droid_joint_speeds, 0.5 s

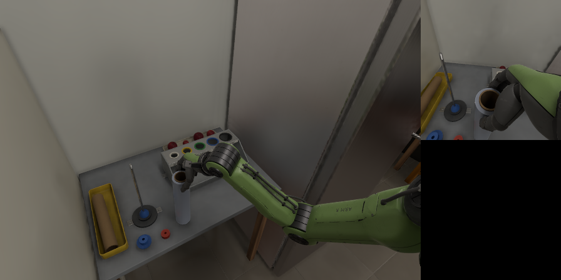R joints 22 18 110 -92 62, 588 -280 242, 34 25 -91, 59 -81 0, 48, tips 14 14 124, 24 77 125, 7 77 125, -10 40 60. Torso joints 735. Base. Camera 332 137 813, 28 -71 -64, -92 -38 2

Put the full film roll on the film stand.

[0.56, -0.05, -0.06, -0.47, -0.19, 0.65, 0.002, 0.001, 0.000, 0.000, 0.000, 0.000, 0.000, 0.000, 0.000, 0.000, 0.002, -0.003, 0.000, 0.000, 0.000, 0.000]
